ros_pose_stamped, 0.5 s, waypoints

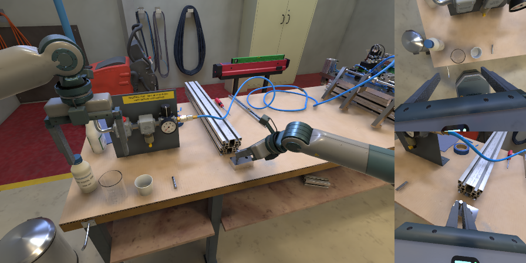R 659 -349 71, 64 27 -72, 37 -93 -2, 11. L 601 123 230, 0 0 -100, 0 -100 0, 128. Camera 140 -25 586, 79 -22 -57, -27 -96 0
right_pose: {position: {x: 0.6587, y: -0.3493, z: 0.0712}, orientation: {x: -0.912, y: -0.169, z: -0.367, w: 0.077}}
right_gripper: {position: 0.0107}
left_pose: {position: {x: 0.6014, y: 0.1231, z: 0.2296}, orientation: {x: -1.000, y: 0.000, z: 0.001, w: 0.001}}
left_gripper: {position: 0.1280}

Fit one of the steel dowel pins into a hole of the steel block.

right_pose: {position: {x: 0.6572, y: -0.3482, z: 0.0620}, orientation: {x: -0.910, y: -0.172, z: -0.369, w: 0.071}}
right_gripper: {position: 0.0000}
left_pose: {position: {x: 0.6014, y: 0.1229, z: 0.2297}, orientation: {x: -1.000, y: 0.000, z: 0.001, w: 0.000}}
